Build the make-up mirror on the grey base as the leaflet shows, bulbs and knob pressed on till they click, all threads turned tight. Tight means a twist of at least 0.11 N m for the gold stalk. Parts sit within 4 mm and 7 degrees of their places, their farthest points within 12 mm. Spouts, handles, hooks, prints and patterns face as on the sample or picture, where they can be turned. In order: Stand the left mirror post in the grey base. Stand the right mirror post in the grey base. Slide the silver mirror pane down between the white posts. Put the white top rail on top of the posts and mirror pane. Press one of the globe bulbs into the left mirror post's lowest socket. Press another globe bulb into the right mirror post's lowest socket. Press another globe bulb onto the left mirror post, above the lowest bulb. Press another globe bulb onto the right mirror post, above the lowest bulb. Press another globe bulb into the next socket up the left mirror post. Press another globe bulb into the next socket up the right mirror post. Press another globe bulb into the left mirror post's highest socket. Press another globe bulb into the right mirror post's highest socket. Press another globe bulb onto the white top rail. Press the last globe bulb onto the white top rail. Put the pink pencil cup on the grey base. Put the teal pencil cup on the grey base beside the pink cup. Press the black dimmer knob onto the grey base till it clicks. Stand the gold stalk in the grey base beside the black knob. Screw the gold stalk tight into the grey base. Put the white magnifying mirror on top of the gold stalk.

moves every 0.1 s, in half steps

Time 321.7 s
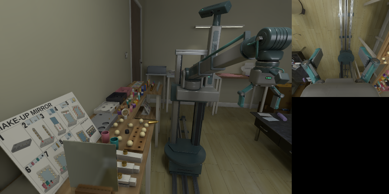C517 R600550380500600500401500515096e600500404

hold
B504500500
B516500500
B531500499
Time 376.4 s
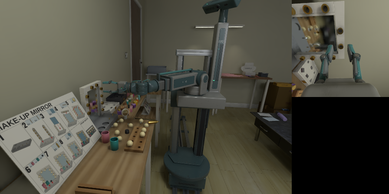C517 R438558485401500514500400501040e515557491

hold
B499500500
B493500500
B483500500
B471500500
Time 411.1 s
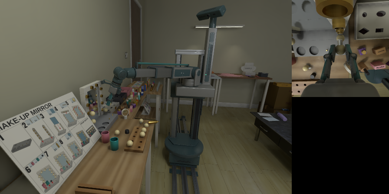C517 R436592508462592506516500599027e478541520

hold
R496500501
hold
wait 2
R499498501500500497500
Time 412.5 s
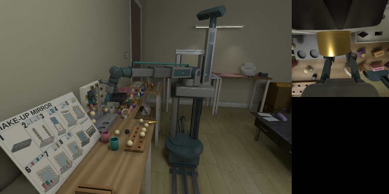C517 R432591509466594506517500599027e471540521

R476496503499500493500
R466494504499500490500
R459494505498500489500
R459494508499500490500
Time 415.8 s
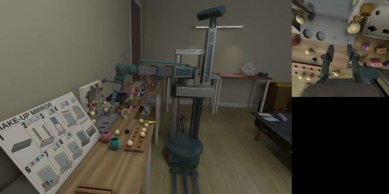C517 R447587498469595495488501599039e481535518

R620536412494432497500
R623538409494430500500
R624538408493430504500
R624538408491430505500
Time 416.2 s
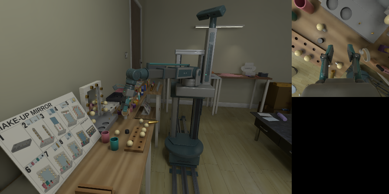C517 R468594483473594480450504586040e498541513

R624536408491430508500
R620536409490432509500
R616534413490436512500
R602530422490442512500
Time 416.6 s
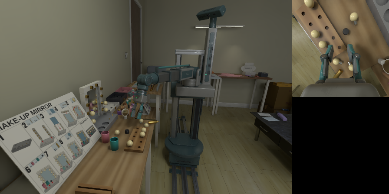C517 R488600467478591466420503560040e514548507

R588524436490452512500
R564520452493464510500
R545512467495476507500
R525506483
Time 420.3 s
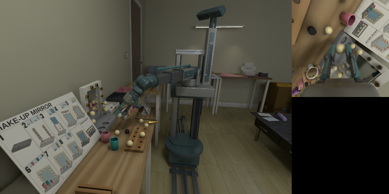C517 R460591459437577491439444444026e511548486

R375450509598440554500
R381452509599448545500
R389456509593456539500
R403462510581466532500
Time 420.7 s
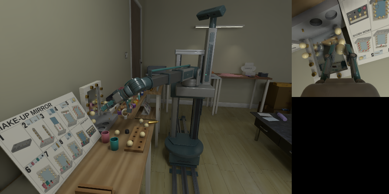C517 R440583461419558508474476406026e502550477

R418470508563476524500
R435480506540486515500
R450490505522492507500
R471498504
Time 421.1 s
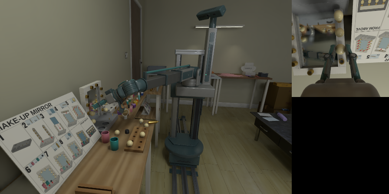C517 R429579462413548513484498401026e494552474

R487500504
hold
hold
R497500500500498503500
R494500500
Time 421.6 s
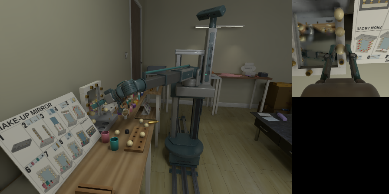C517 R428579462413548513484498401026e493552474

R487500501501498504500
R483500502500498503500
R481500503
R483500502
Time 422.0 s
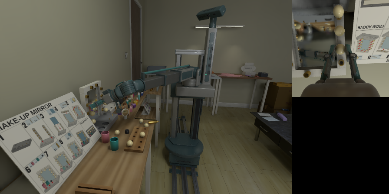C517 R426579462412546512485498401026e491553475

R489500502
hold
hold
hold
R490498501500500497500
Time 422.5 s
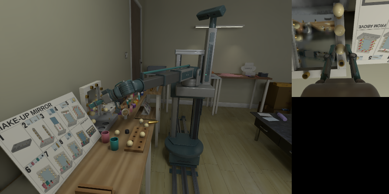C517 R424579463412546512486498401026e490553475

R479496503499500493500
R463494504498500489500
R454492506498500486500
R454492506498500486500
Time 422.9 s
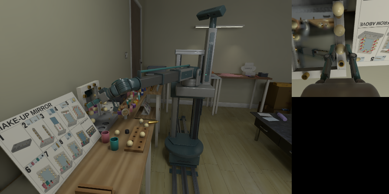C517 R421578463415552512485498401026e485550476

R457494507499500490500
R460496507499500496500
R466500504
R474500502500500506500
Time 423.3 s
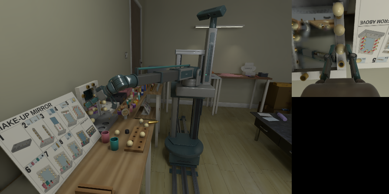C517 R419578463419557511485498401026e481546476

R484502501501500510500
R500506500502500517500
R514508498502500520500
R521510497502500520500
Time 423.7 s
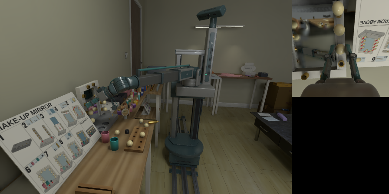C517 R420578463415552512485498401026e484549476

R523510498502500514500
R516508499
hold
R503502500
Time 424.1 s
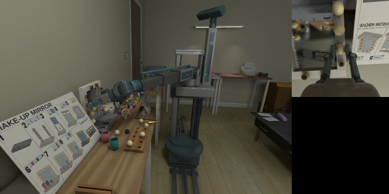C517 R423579463412546512485498401026e488553475

hold
hold
hold
R501500499500500500510
hold
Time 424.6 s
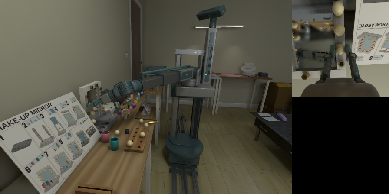C517 R423579463412546512485498401028e489553475

hold
hold
R506498500
R514492498
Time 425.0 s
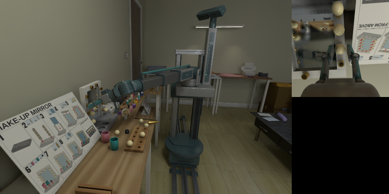C517 R423579462412546512485498401037e489553475

R531486499497502497500
R548484499493504495500
R563492507483508491500
R570508520471516483500
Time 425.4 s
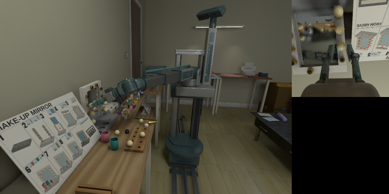C517 R430577462413548512483494402037e495550475

R579526536456526473503
R590542548445538464500
R602554555437548458500
R613560562434558452500
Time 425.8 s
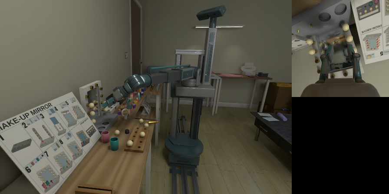C517 R445583470426567511462472412040e502546484

R619564565436566448500
R623564566439574445500
R624564568446578444500
R624562568453582443500
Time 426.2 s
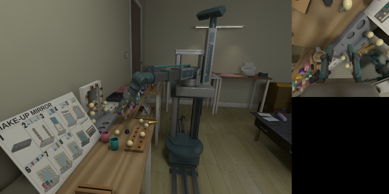C517 R466594481454589506422463450040e507545497

R618558563463580445500
R606554557471576448500
R590546551481566455500
R573538541487554463500
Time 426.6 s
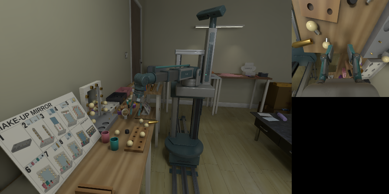C517 R485603491485599501401485496040e510548509

R555528531493540471500
R539520522497528479500
R522512512498516486500
R511504506499508493500
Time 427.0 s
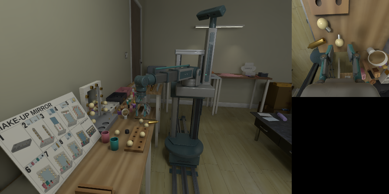C517 R493607495499600500401499516040e510551514

hold
hold
hold
R499510501499500501496
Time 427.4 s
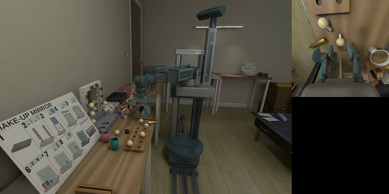C517 R493608496500600499401500517040e510551515

R500522503496498501500
R501540504
R501550504496498501500
R500550503
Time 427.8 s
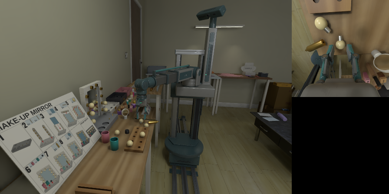C517 R493614496499600497401500516036e510556516

R500540500
R500524500
R500512500500500500464
hold
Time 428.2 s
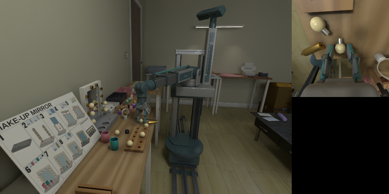C517 R493618496499600497401500516036e510560517

hold
hold
hold
hold
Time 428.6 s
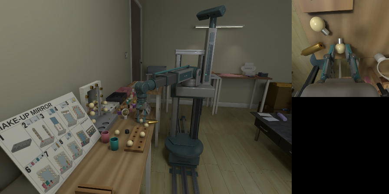C517 R493618496499600497401500516027e510560517

R500498500
R500488500
R499474499
R493458501500508500500
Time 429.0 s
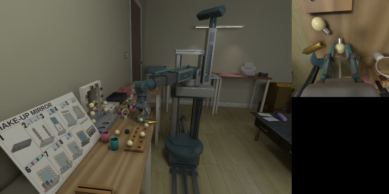C517 R493616496499600497401500516026e510559517

R481446503500516503500
R460444510501534507500
R437444514502552511500
R414444519501572516500
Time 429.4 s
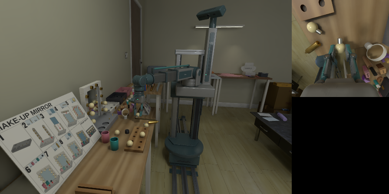C517 R486606498494600498407495537026e507551517

R397436521496586520500
R387430525492598524500
R378426527489604526500
R374424528487606528500
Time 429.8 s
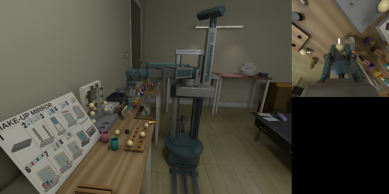C517 R466594502481598501444488582026e497542519

R376424527483604529500
R384428525480596529500
R397436524479584525500
R410448520481568520500
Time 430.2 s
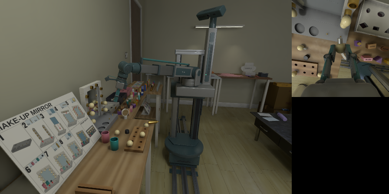C517 R447582506467594505497494600026e486533520

R423462516485552516500
R439478513490534512500
R454488509
R473496506
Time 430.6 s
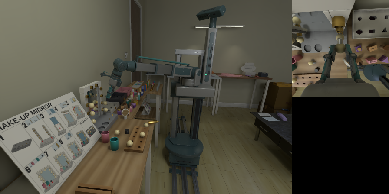C517 R437578508462592506516500599026e478529520

R487498501
hold
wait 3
R500500500499502496500
R499500501499502493500
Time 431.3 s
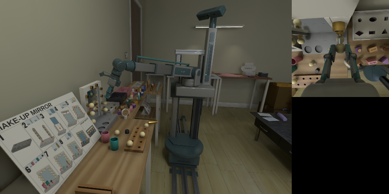C517 R436578508462592506516500599026e476529521

R496498501499502490500
R496498501499502490500
R491500502499502493500
R486500502
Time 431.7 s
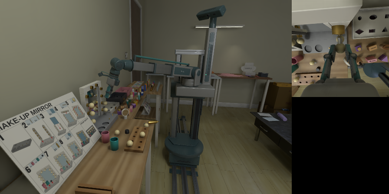C517 R435578509467594506518500598026e473528521

R483502502500500497500
R483500502
R479498503499500496500
R471496504499500493500
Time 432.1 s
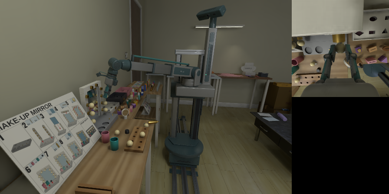C517 R432578509469595506518500598026e469528521

R460494507499500490500
R452494506499500487500
R451492509498500489500
R456494508498500489500
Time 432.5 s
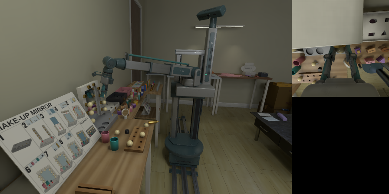C517 R427577510477597505518499598026e460526521

R460496507
R466498504
R476500503501500510500
R487502501502500514500
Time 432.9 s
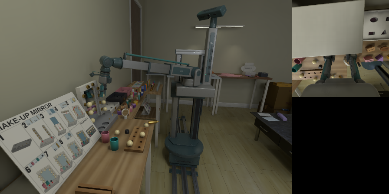C517 R425577510482598504517499599026e456525522

R503504497502500520500
R519508497502500523500
R524508497502500520500
R524508497504502516500
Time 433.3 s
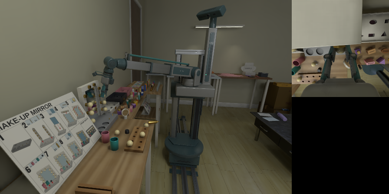C517 R428577510472596505517500599026e464527522

R517506498502502509500
hold
R506502500500500500500
R503500500
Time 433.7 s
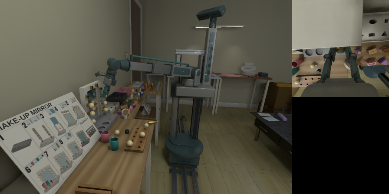C517 R430578510468594506517500598026e468528521

hold
hold
hold
R500500500500500500510
R500500500500500500509
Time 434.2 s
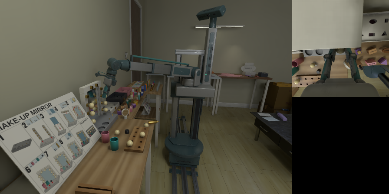C517 R430578509468594506517500598028e468528521

hold
hold
R503492500
R507480499
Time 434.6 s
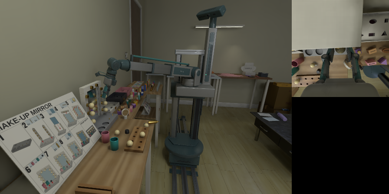C517 R430578509468594506517500598036e468528521

R513468493499504499500
R520464487497508497500
R525478474493520495500
R529502457489536494500
